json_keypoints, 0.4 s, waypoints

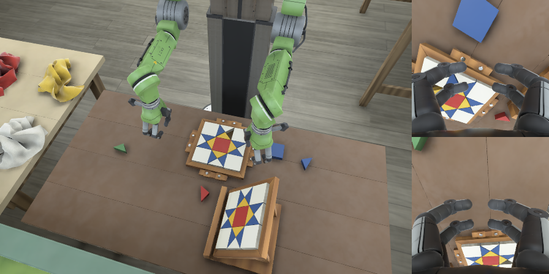R 442 -180 63, 0 0 -100, -100 9 0, 22, tips 19 -19 131, 18 19 130, -18 19 131, -18 -19 131. L 447 178 56, 0 -1 -100, 88 48 0, 40, tips 18 28 131, 18 -28 131, -18 -27 130, -18 28 131. Base. Camera 950 181 914, -51 -18 -84, -27 96 -4
{"right": {"points": [442.4, -179.8, 182.9, 463.2, -181.7, 62.8, 421.0, -178.1, 62.9], "thumb": [18.9, -19.2, 131.1], "index": [18.4, 19.1, 130.5], "middle": [-18.4, 19.4, 130.6], "ring": [-18.4, -19.1, 130.7]}, "left": {"points": [447.3, 179.1, 176.4, 473.7, 192.3, 56.3, 421.2, 163.3, 56.5], "thumb": [18.0, 27.7, 130.8], "index": [18.4, -28.2, 131.1], "middle": [-18.4, -27.4, 130.4], "ring": [-18.4, 27.7, 130.6]}, "base": [0.0, 0.0, 0.000]}

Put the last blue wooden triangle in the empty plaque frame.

{"right": {"points": [442.3, -179.5, 183.0, 463.4, -181.7, 63.0, 420.7, -178.0, 63.0], "thumb": [18.9, -19.2, 131.3], "index": [18.4, 19.2, 130.4], "middle": [-18.4, 19.5, 130.5], "ring": [-18.4, -19.8, 130.7]}, "left": {"points": [426.9, 306.0, 178.2, 443.8, 331.0, 58.2, 411.2, 280.3, 58.2], "thumb": [18.0, 28.5, 130.8], "index": [18.4, -28.3, 131.0], "middle": [-18.4, -27.5, 130.3], "ring": [-18.4, 28.0, 131.0]}, "base": [-0.1, -0.1, 0.000]}
